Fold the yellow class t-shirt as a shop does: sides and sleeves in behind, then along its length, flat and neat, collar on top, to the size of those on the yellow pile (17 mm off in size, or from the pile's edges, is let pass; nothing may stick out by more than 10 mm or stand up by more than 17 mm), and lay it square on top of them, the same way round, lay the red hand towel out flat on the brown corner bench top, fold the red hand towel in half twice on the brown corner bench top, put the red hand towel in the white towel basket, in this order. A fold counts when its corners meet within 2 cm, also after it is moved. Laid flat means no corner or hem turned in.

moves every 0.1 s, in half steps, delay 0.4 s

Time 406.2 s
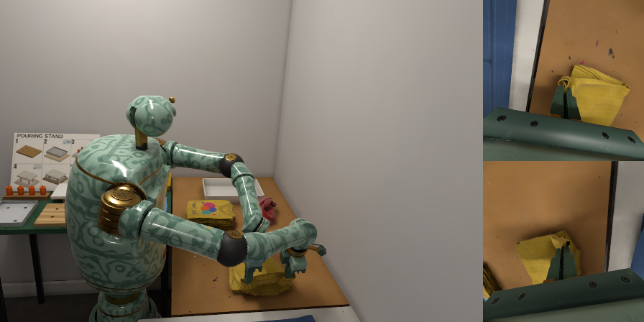C519 R555700530492596528526529408003e505636467 L524700522498600508473492596004e501621581

R491462527 L493462528
R490464529 L492464530498500499500
R492466530 L492466530
R491468531497500501500 L491468531498500499500
R489466535 L492468534497500501500
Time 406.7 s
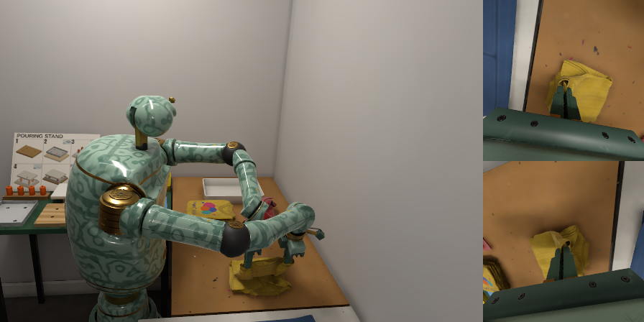C519 R554690536493596527526528408003e507630470 L522689528499600505473494596004e502613590

R488468537 L490470538496500500500
R488470537 L489470539
R488472539498500499500 L489472541498500499500
R487472540 L490474542498500499500
R488478543 L490478542496500498500
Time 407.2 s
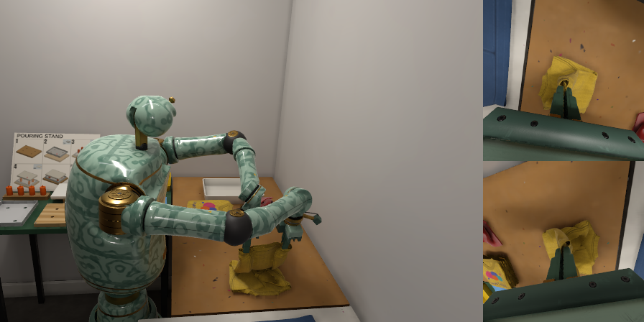C519 R551681544492596526526527407003e507625476 L520680537499600503473497596004e502605600

R488482543 L490482542
R488486543498500499500 L487488545497500501500
R486488547 L488490547496500500500
R485492553 L488490552
R484492555 L486492556496500498500
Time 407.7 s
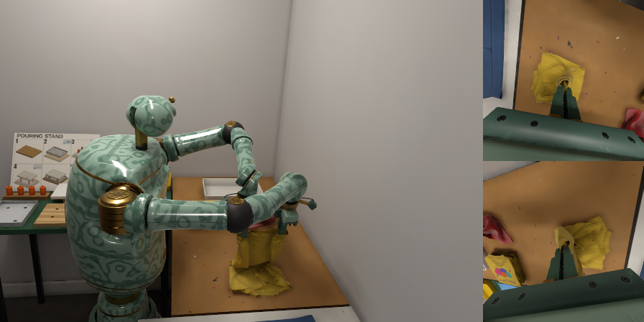C519 R548673555493597525526526407003e508621484 L517673548501600500473500596004e499600614

R484492550499500497500 L486494551496500498500
R488494543 L489496546
R490496533 L492496534498500499500
R494498521500500500500 L494496521
R495498511 L497498510
